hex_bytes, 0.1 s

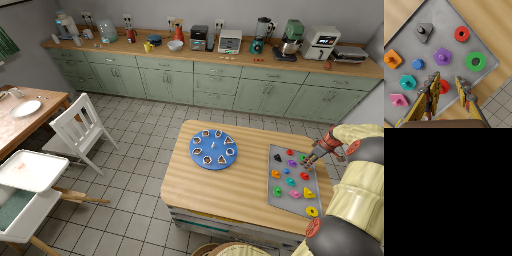R 672 828 456, -1 100 1, 87 1 49, 35. Base. Camera 916, 0 75 66, 100 0 0

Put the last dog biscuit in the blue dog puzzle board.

7778AD84581980C7E7BCB800800800
